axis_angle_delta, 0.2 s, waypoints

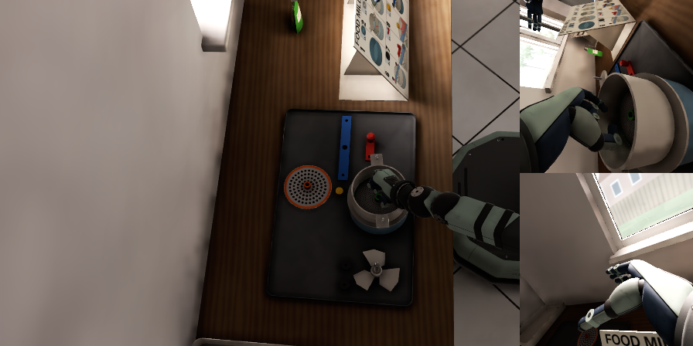R 553 -107 1155, 13 97 -20, 99 -12 8, 81, tips 13 -10 103, 18 89 104, 3 90 105, -11 90 102. L 481 290 898, 39 6 -92, -44 89 -13, 15, tips 12 -19 91, 14 -56 91, 5 -37 54, -8 -35 48. Base. Camera 494 952 2463, 16 -40 -90, -99 -11 -13

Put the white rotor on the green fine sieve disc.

right position: 0.0 0.0 0.0; rotation: 0.84 0.39 -0.38 0.1
left position: 0.0 1.9 3.3; rotation: -0.48 -0.01 0.87 16.6; gripper: 1.4; thumb: 0.1 -0.1 0.0; index: 0.0 -0.1 0.0; middle: 0.0 0.1 0.6; ring: 0.0 0.1 0.6
base: 0.0 0.0 0.0
